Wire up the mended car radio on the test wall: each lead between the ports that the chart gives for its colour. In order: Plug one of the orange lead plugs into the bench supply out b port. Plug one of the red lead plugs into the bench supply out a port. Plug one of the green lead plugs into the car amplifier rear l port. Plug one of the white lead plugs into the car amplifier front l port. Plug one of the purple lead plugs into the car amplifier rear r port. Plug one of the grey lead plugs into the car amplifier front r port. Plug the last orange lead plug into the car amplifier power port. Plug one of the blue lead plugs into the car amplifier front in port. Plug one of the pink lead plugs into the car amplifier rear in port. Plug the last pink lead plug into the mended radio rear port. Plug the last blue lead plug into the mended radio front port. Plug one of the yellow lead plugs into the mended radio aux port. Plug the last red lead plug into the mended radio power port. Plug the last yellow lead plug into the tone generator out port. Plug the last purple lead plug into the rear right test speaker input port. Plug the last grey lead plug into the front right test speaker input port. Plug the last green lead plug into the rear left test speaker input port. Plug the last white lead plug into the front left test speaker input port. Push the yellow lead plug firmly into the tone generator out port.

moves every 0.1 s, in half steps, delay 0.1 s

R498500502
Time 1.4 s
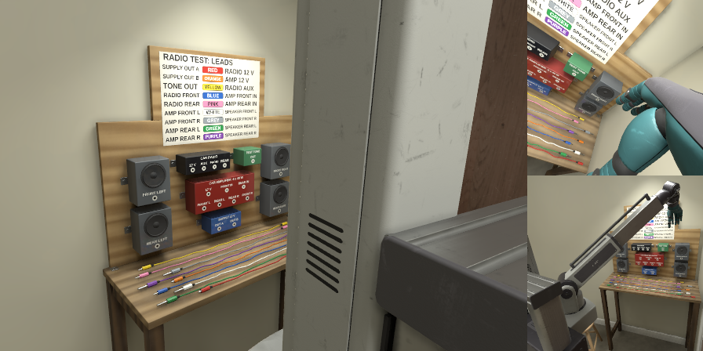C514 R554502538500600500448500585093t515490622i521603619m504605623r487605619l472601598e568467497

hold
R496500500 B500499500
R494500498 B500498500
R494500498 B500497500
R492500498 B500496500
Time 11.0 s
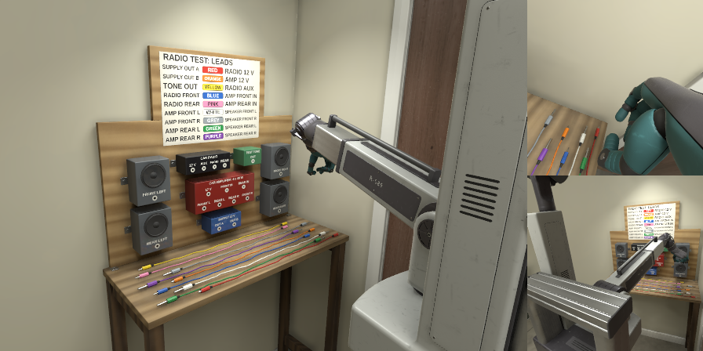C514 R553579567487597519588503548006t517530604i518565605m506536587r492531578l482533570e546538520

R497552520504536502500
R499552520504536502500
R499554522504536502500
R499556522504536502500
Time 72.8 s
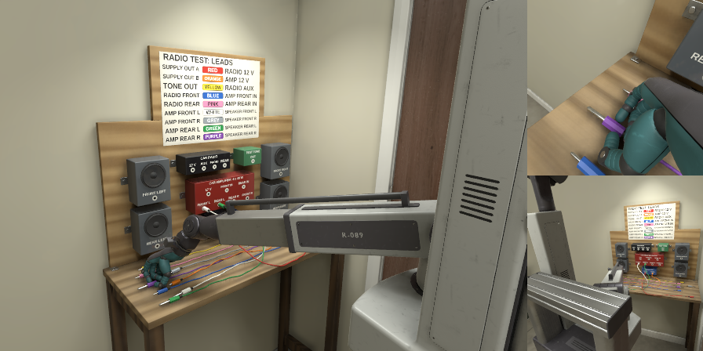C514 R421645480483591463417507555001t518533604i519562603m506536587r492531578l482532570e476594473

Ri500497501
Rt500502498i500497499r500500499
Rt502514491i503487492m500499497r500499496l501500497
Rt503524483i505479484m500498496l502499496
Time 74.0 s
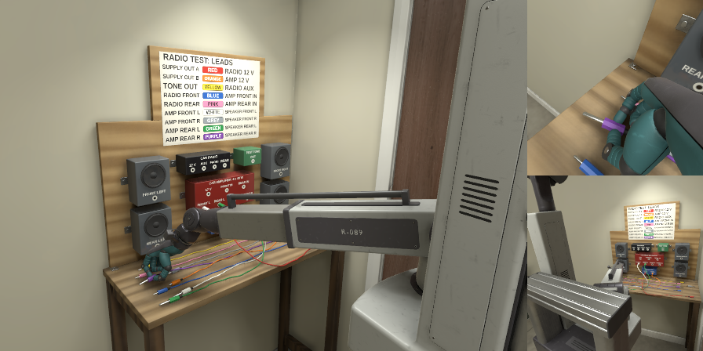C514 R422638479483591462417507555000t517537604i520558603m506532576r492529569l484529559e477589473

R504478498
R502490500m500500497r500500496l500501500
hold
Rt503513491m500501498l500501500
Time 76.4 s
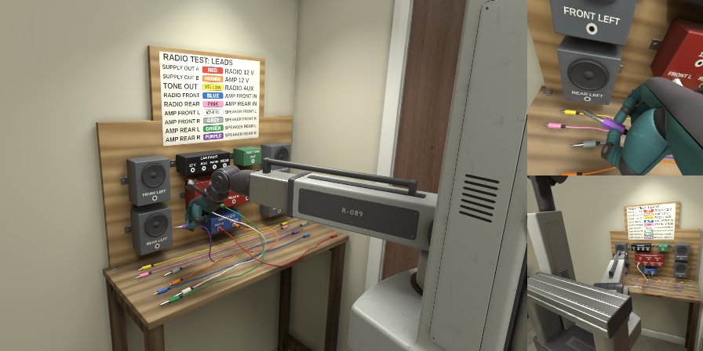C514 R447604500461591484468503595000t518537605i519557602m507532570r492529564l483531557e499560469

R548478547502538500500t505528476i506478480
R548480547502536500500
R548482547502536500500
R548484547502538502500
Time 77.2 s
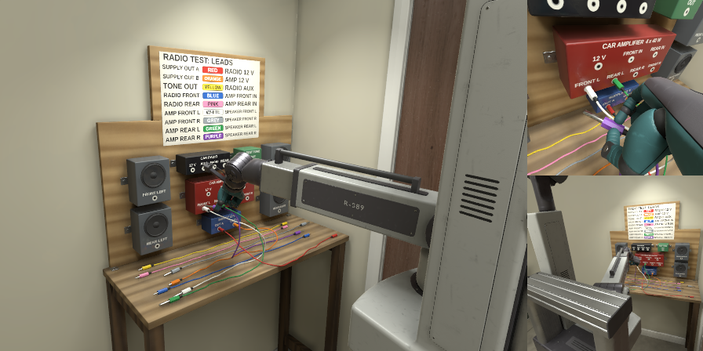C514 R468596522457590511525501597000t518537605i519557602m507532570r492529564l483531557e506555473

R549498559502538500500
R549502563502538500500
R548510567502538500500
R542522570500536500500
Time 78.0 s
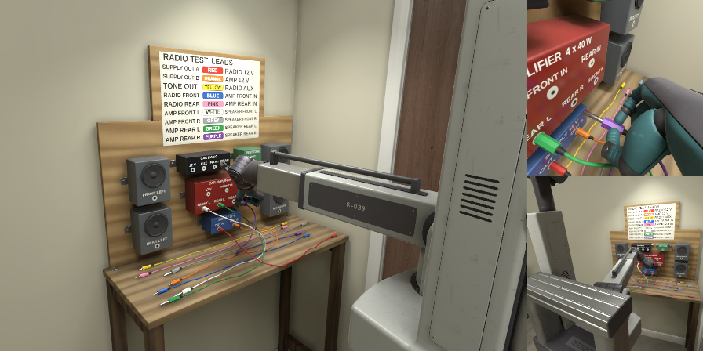C514 R484604550467589533570500571000t518537605i519557602m507532570r492529564l483531557e502562494

R501524524500510500500t505526476i506479482l501500500
R499512512500504500500t504524479i505481485r500500498
R500504504t504520483i504484489m500500499r500500497l501500498
Rt502516488i503487493m500499498r500499497
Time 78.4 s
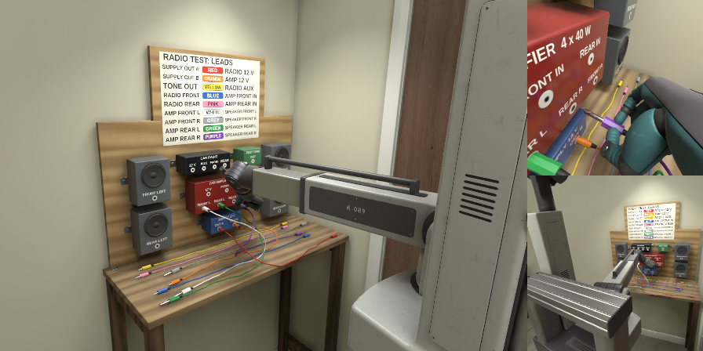C514 R484608553468588534573500568000t519537604i519558603m507532570r492529564l483531556e500565497

Rt501514490i502490495m500500499r500500498
Ri502489494l500500501
hold
Rt501513490i502488492m500500501r499500500l501500502
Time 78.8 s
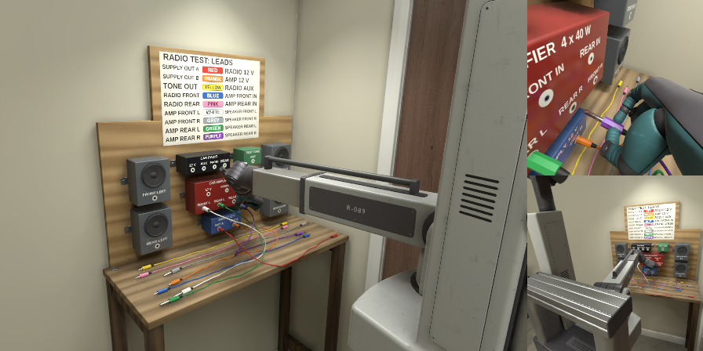C514 R484608553468588535573499568000t519537604i521559604m507532569r492528562l483531555e500565497

hold
hold
R500498504498498498500
R498496506496494498500
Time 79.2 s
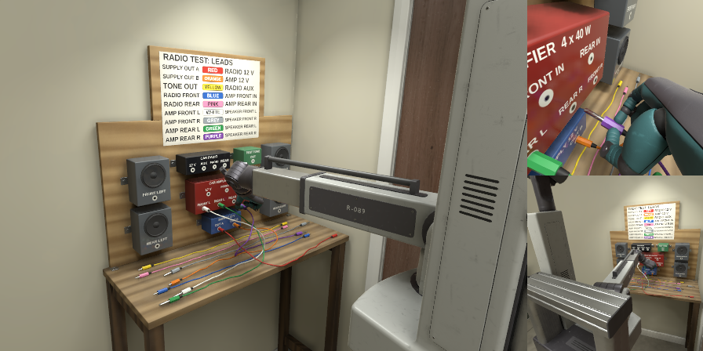C514 R484608553469589534573499568000t519537604i519558604m507532569r492528563l483530556e500565497

R496492508494488496500
R494490508494486494500
R493492510494490494500
R493496510496494496500
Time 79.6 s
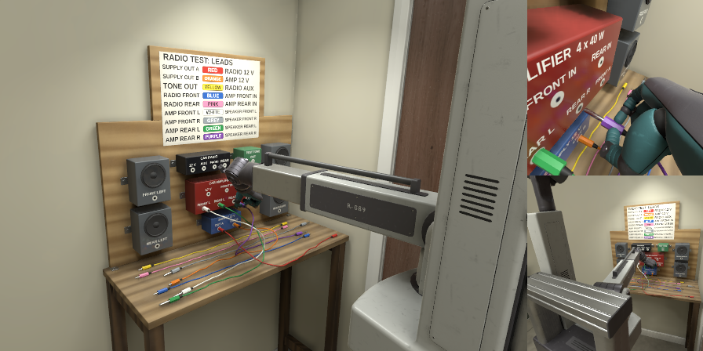C514 R483606554470591528567499574000t519537604i519558604m507532569r492528563l483530556e500563499

R496500508
R498500506
hold
R500500502
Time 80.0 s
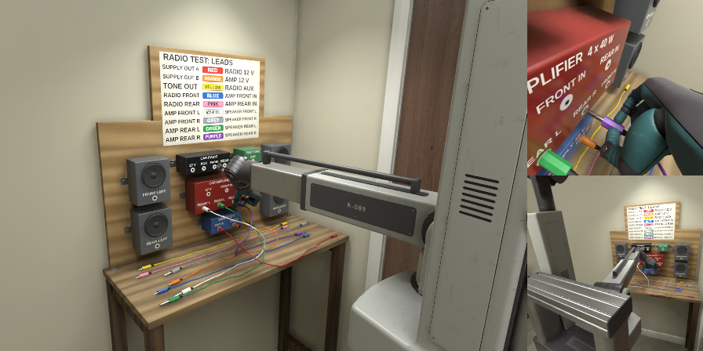C514 R482606556470592527566499575000t519537604i519558604m507532569r492528563l483530556e499562501

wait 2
R500500504
R498500506
R493500510
R491500514
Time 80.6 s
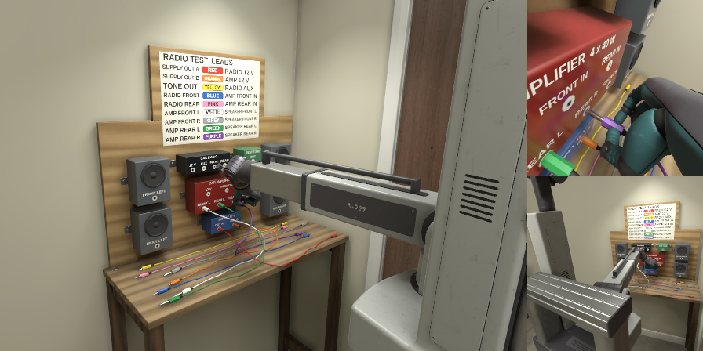C514 R481606556470592527566499575000t519537604i519558604m507532569r492528563l483530556e498562501

R489500513
R489500515
R487500517t501516489i503485490r500501500
R487502517t502519486i504483487
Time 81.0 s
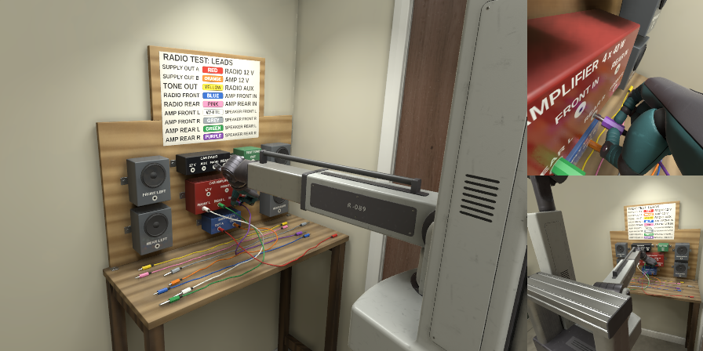C514 R479606559470592527566499575000t519537604i519558604m507532569r492528563l483530556e495562505

R485502517t503522484i504481485
R483504519t504524481i505479483
R485502517t505526478i506478481
R487502515t505527477i506477480
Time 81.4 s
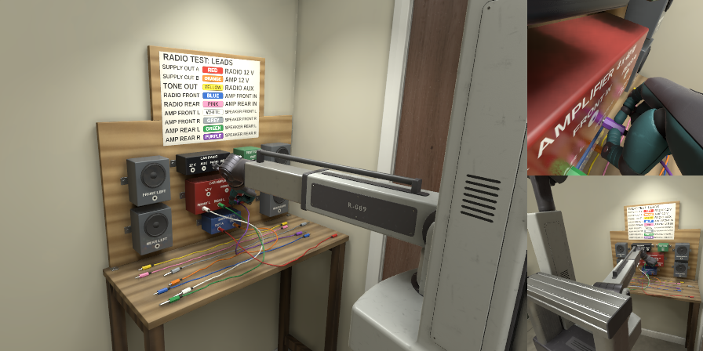C514 R477606561470592527566499575000t518537604i519558603m507532569r492529564l483531556e493562507

R489500515t505527477i506477479
hold
hold
R493500510
R498500506
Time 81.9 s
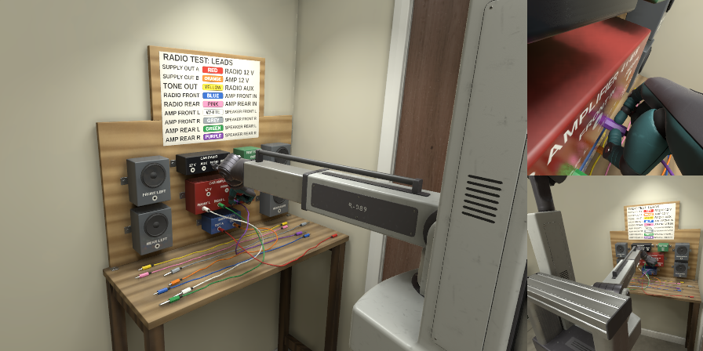C514 R476606561470592527566499575000t516537604i519558603m507532569r492529564l483531556e493562507

R500500504500500500500
R502500502t504522483i505481485l500500501
R502500502t501508495i501493496
Rt499500500i500501500r500500499l501500500
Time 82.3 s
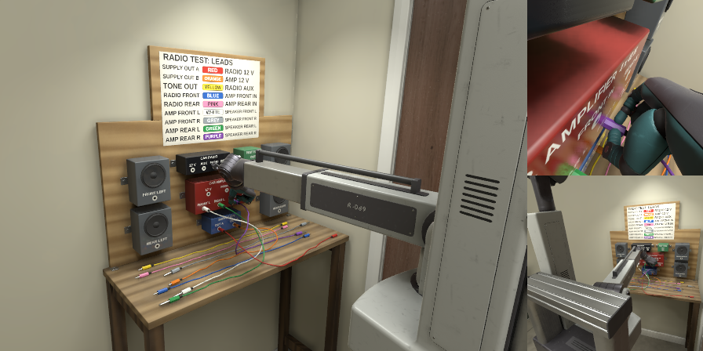C514 R477606561470591528567499574000t517537604i519558603m507532569r492529564l483531556e493562507

Rt499499500r500500499l501500500
Rt500499499r500500499
Rt500499499i500501500r499500500
Rt500497499i500502500r499500500
Rt500494499i499505501m500501505r500500503l500500503
Rt501494500i499505502m499502509r500499506l500500509
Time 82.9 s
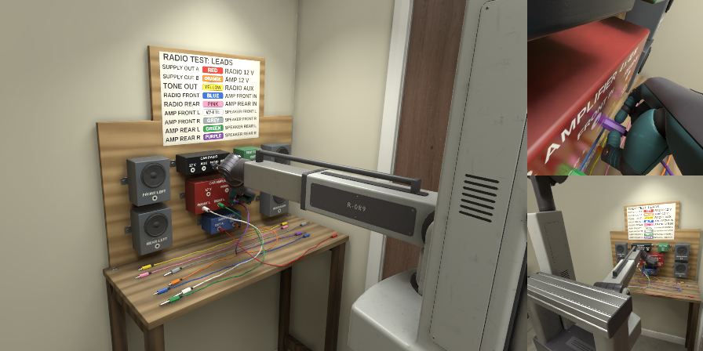C514 R477606561470591527566499575000t517534604i519561603m507532570r492529564l483530556e493562507

Rt501497500i499503501m499502509r500501509l500500507
R502498500t501500500m500501504l500501509
R502494498m500501506
R504490498t500501500m500501506r499501503l500502505
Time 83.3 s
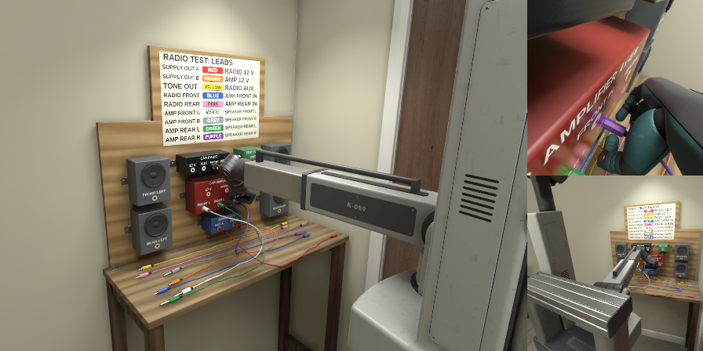C514 R477605561470591527566499575005t518530604i518565605m507534578r492530573l482531566e494562506

R508480492498498500500r499501503l500502504
R513466485498494500500m500501503l500501502
R514456471500488502500m500501503r500501502l500501502
R510452457500480502500
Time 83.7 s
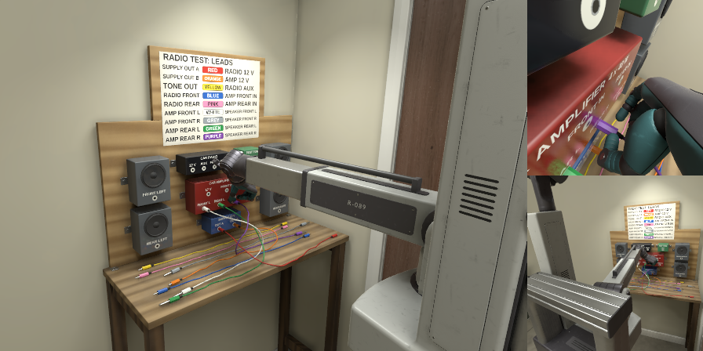C514 R478599558469592526564500577005t518530604i518565605m507535585r491531577l482532569e498556503

R505456442498474502500m499501502
R496464434498468502500
R486480431498466502500t500499500
R480494433498464502500m500501500
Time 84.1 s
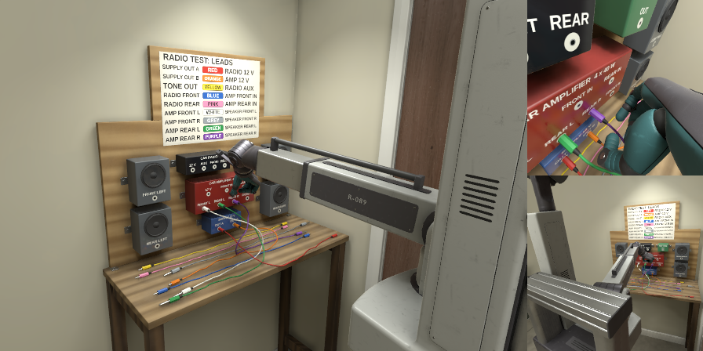C514 R478591544463591518546501589005t518530604i518565605m506536587r491532578l482533570e505549490

R475504439498464502500
R471510444496464502500
R469516448496464502500
R471520452498464504500
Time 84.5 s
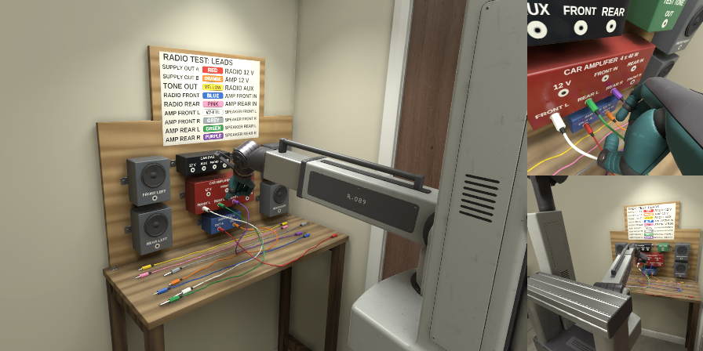C514 R473592531460591507523503597006t518529604i518565605m506536586r491532578l482533570e508550483

R468524454498464504500
R468526458496464502500
R466528460496462502500
R466532462498464502500
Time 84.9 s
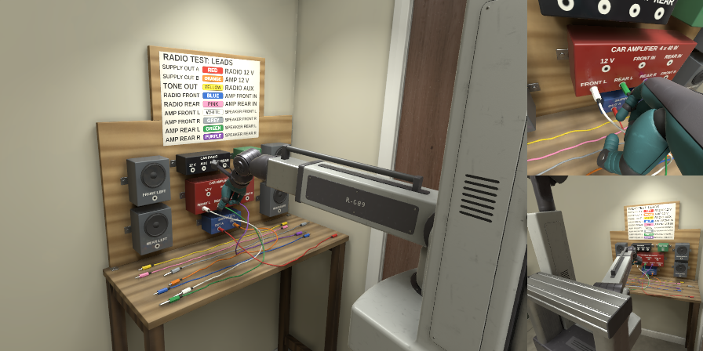C514 R465597520459591494496504600006t518529604i518565605m506536586r491532578l482533570e510554479

R466536464498464504500
R464536468496464504500
R463540472496464502500
R461544474498464502500
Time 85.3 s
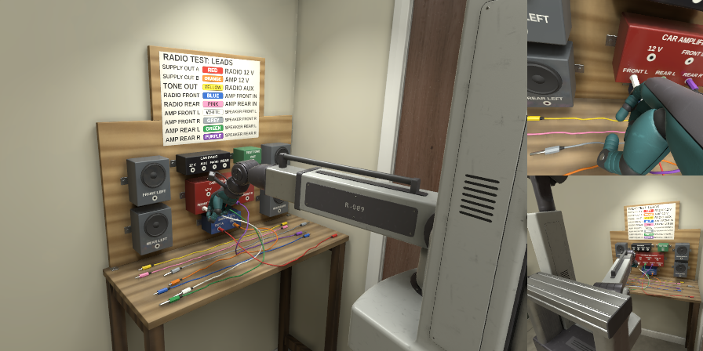C514 R456605510461590480465506593006t518529604i518565605m506536586r491532578l482533570e507562479

R461550478498464502500
R459554482496464502500
R457562488496464502500
R454568495496466504500
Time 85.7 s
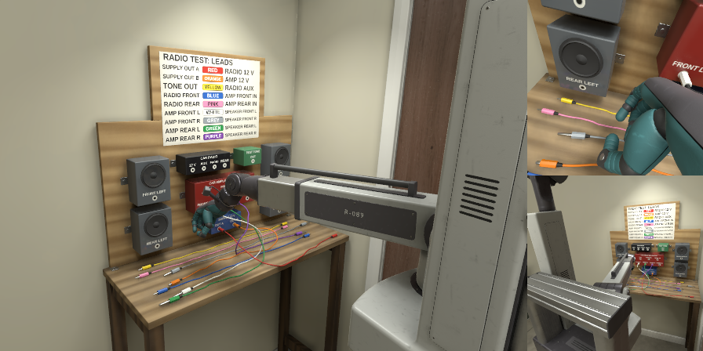C514 R448615504467589470443506582006t518529604i518565605m506536586r491532578l482533570e503569482

R460568504498470502500
R465560510498476502500
R475546513498482502500
R485530511498490500500
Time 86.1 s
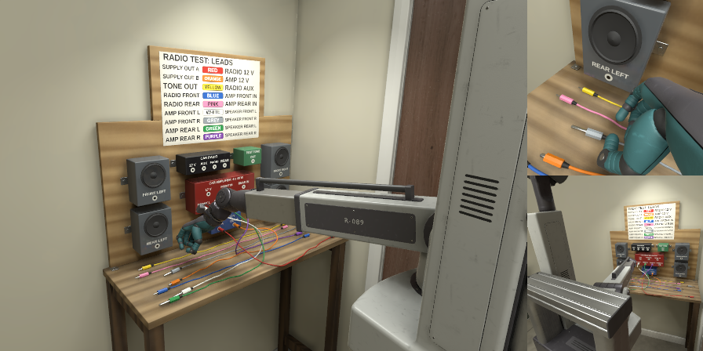C514 R439629504473588462426506567006t518529604i518565605m506536586r491532578l482533570e494582490

R496514506500496500500
hold
hold
hold
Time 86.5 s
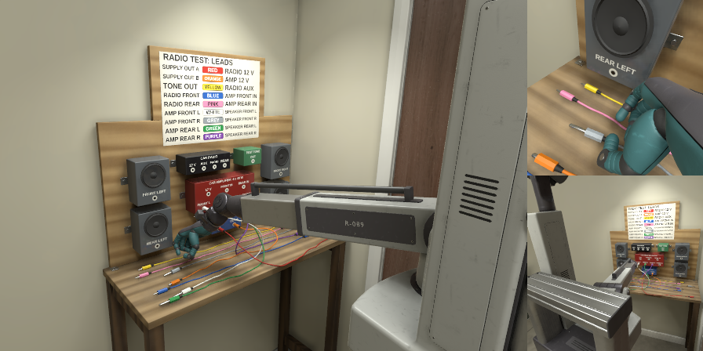C514 R437633505475588460423506563006t518529604i518565605m506536586r491532578l482533570e492586493

R496508496498498500500
R491520487498496500500
R487530481500494500500
R487536477500494500500
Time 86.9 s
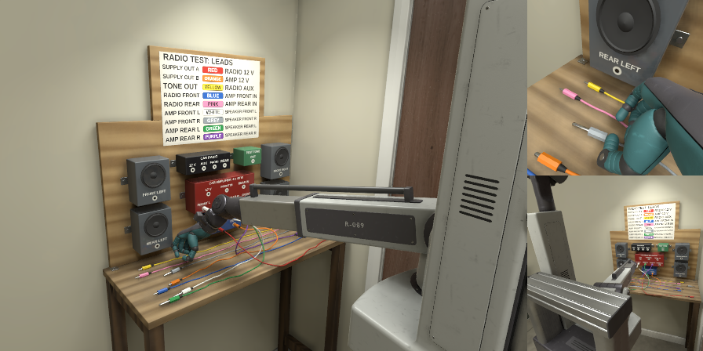C514 R436636503476588459421507561006t518529604i518565605m506536586r491532578l482533570e490589492

R491538485
R496530494
R500520500
R502512500
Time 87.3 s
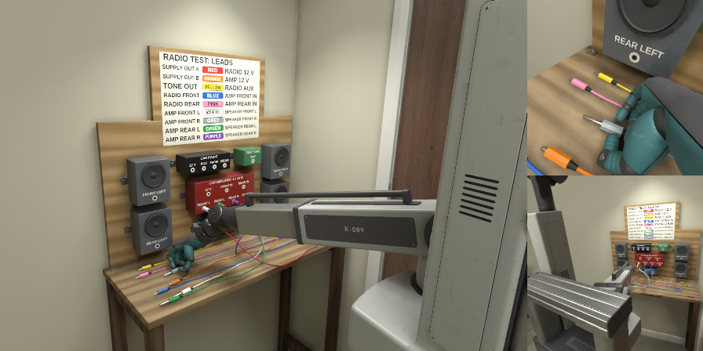C514 R434643500477588459420507560006t518529604i518565605m506536586r491532578l482533570e489594491

R502506502i500501501
hold
Rt500502500i500500501
Rt500505500i500497501
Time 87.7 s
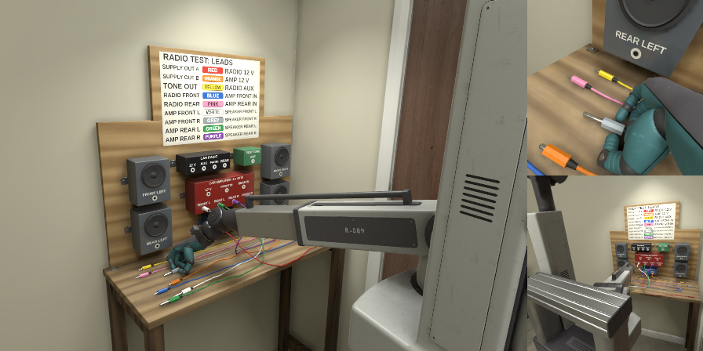C514 R434644500477588459420506560006t518530604i518565604m506536586r491532578l482533570e489595491

hold
Rt500504500i500497501
R502504500i500496500
Rt500501500i500496500
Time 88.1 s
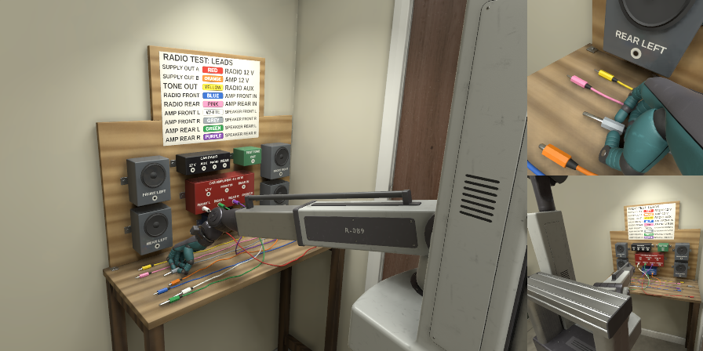C514 R434644500477588459420506560000t518534604i519561604m506536587r491532578l482533570e489595491

Rt501504497i501495498m500500499r500499499l501500500
Rt502517490i503484490m500498496r500499496l501499497
Rt504527481i506477480m500498496
Rt504529478i506475477m500498496r500499496l502499496
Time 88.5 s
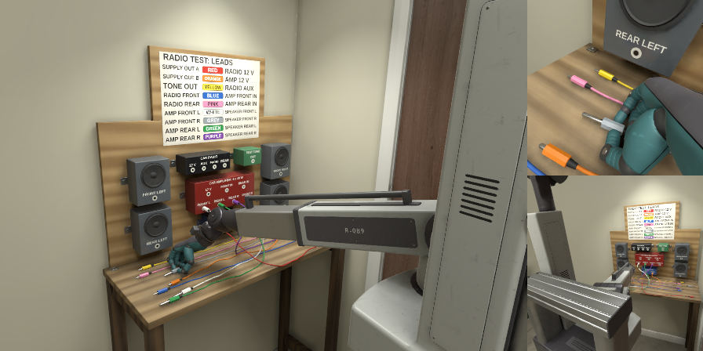C514 R434645500477588459420507560000t518535603i520558603m506535584r491531577l482532569e489595491

Rm500498496r500499496l502500496
R502498502i506477480m501499496r500499496l502500496
R502494502t505529477m501499496r500499496l501499496
R500486502t505529475m500499496r500499496l501499496
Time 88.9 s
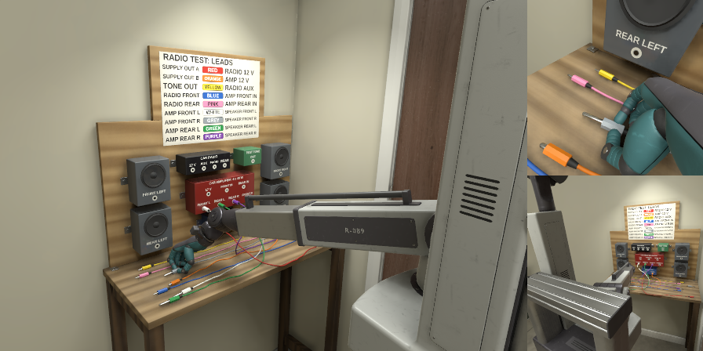C514 R434644500477588459420507560000t517536605i519557602m506533580r491530573l483531564e489595491

R500478502t504526479i505479482m500499496r500499496l500499496
R504470500t503522483i504481486m500499496r500499496l500500496
R506464498t503518487i503485490m500499496r500499496l500500496
R504464496t503514489i502488492m500499496r500500496
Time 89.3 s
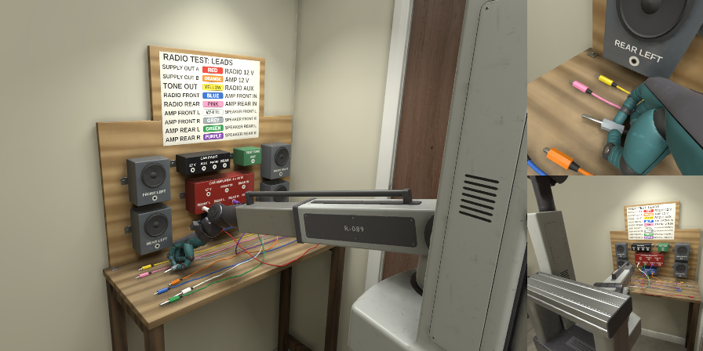C514 R434640500477588459420507560000t516537605i520557602m507532575r492529569l483530559e489591490

R504472496m500500496r500500496l500501498
R502486500
hold
R502498502r500501498l501500502
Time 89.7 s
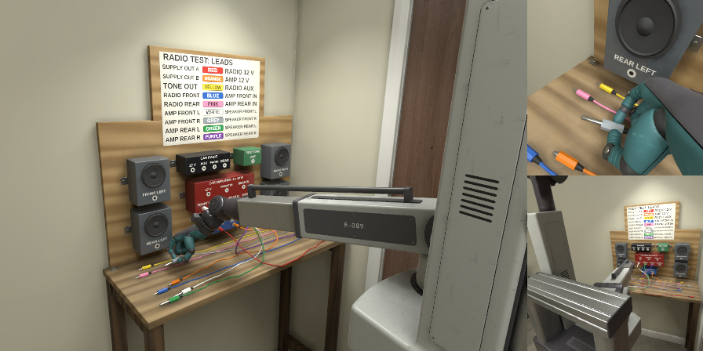C514 R435634499477588459420507560000t516536605i520557603m507532570r492528564l483531555e490586490

hold
hold
hold
R506490500500502500500
R514476497500506500500
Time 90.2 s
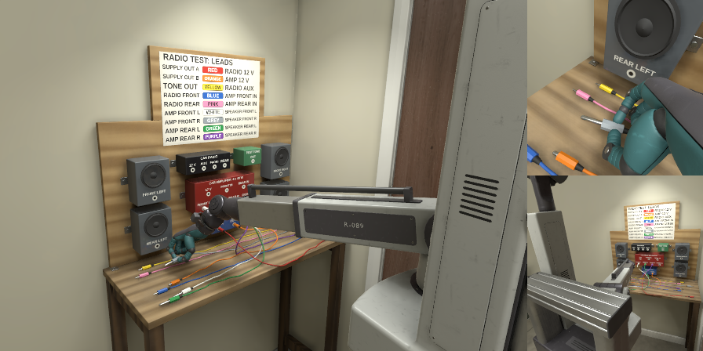C514 R435634499477588459420507560000t516536605i520557603m507532570r492529564l484531556e490586490

R528460496500514502500
R540446496500522502500
R552438503502528500500
R557436511502534500500t504516489i502486491l500500501
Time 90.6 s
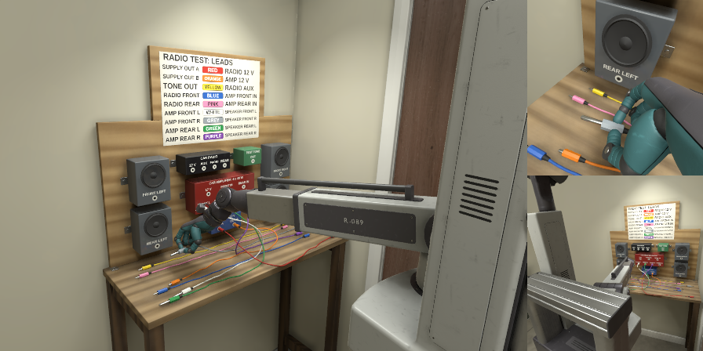C514 R443622498470588464431506572000t516536605i520557603m507532570r492529564l484531556e500576482

R559440521500536500500t504519486i502483488
R558448529500536500500t505522484i504481486
R556456533502536500500t505524480i505480483
R554462537502538500500t505527478i505478481
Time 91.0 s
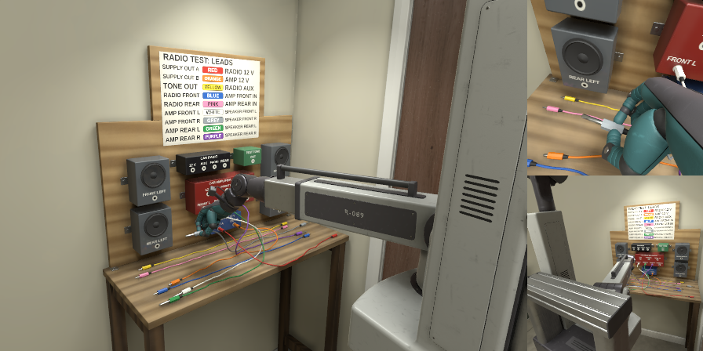C514 R454611503462588473450505587000t517536605i519557603m507532570r492529564l483531556e508568478

R550466541502538500500t505529474i506476478
R548470541502536500500
R548472543502536500500
R548476545502538500500t506528475
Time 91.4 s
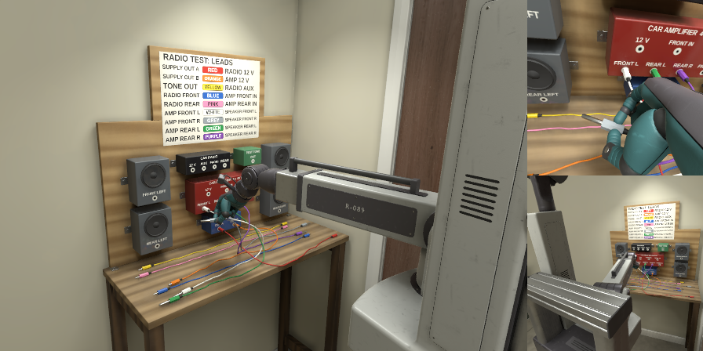C514 R466603513454588487480504598000t517537605i519557603m507532570r492529564l483531556e517561475

R546478547502538500500
R546480547502538500500
R543482548502538500500
R543484550500538498500
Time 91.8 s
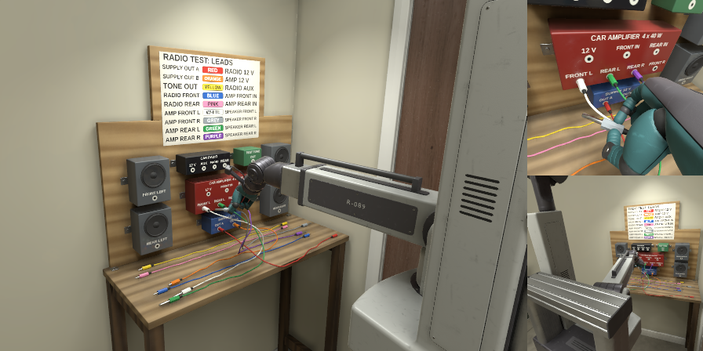C514 R475599521452588500505502600000t517537605i519557603m507532570r492529564l483531556e519558476

R543486552500536498500
R543490556502536500500
R543494558502538500500
R543496560502538500500
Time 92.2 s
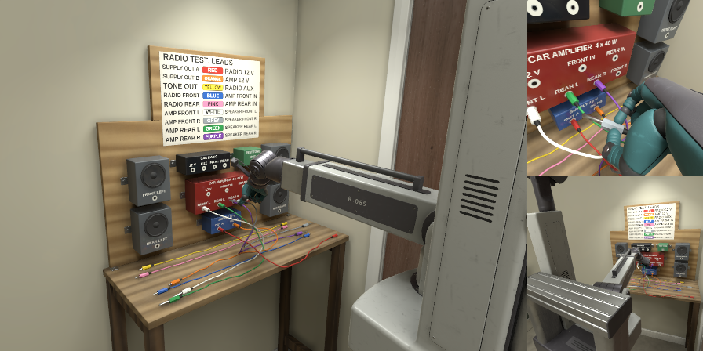C514 R486595535454587516536502593000t517537605i519557603m507532570r492529564l483531556e520555482

R540502566502538498500
R538508572502538498500
R532520576502536500500
R526530578502536500500
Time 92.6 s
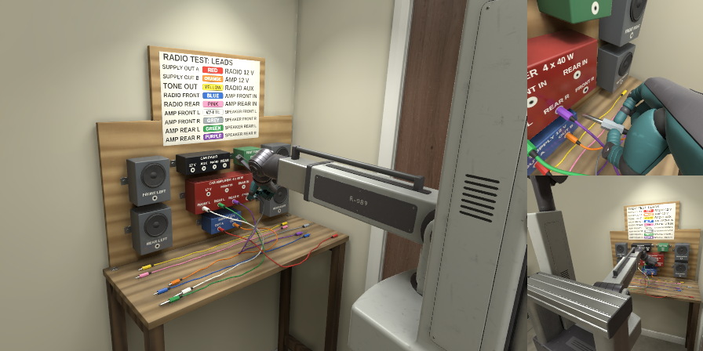C514 R495597550460587529561501580000t517537605i519557603m507532570r492529564l483531556e517557493

R516538569502532500500
R507542556500524500500
R500534540500516500500
R497524524500510498500t505527477i506477480
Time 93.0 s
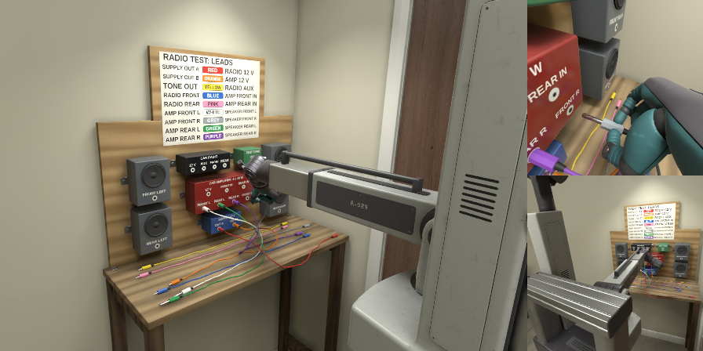C514 R497605563466587537575501567000t517537605i519557603m507532570r492529564l483531556e511564504

R497512510500506498500t505524481i505480484m500500499r500499498l500500499
Rt504520485i504483488m500499498r500499497
R502500502t503515489i503487492
Rt503514490i503488492m500500499
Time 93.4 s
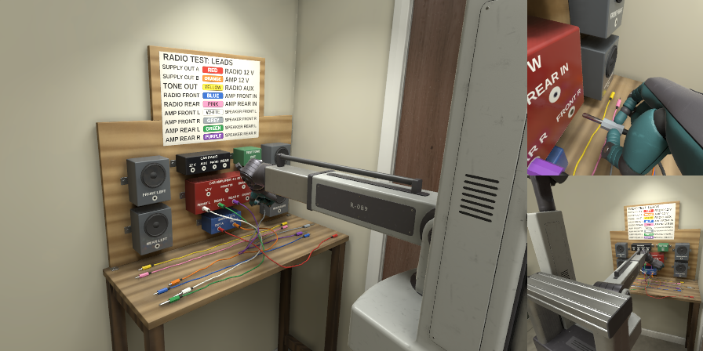C514 R497607564468587538576500564000t518537605i519557603m507532568r492528563l483531555e510565506

Rm500501501r500501500l501500501
hold
hold
hold
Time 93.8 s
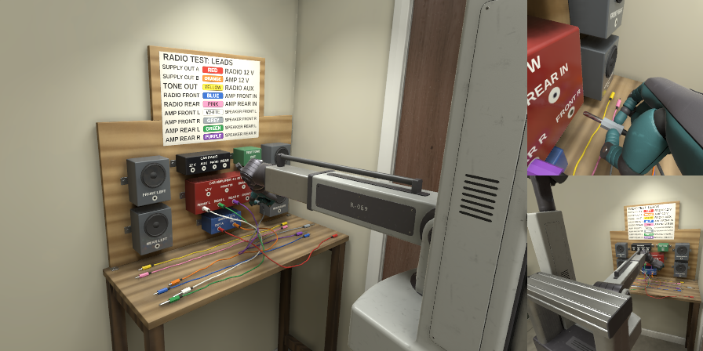C514 R497607564468587538576500565000t519536605i519557603m507532569r492529563l483531555e510565506

hold
hold
R500498502500496500500
R498498506500490500500
